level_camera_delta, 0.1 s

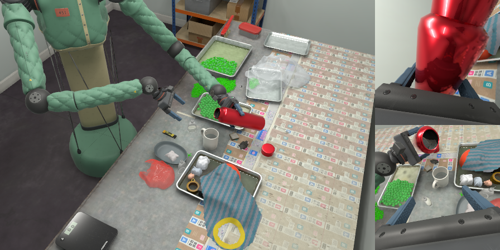R -20 1152 1200, 74 67 -10, -13 0 -99, 110. L 265 1192 1175, 40 9 -91, -44 89 -11, 81. Camera 1376, 1 72 69, 100 -1 0

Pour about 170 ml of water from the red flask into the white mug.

R500500500 L500499500500500498490
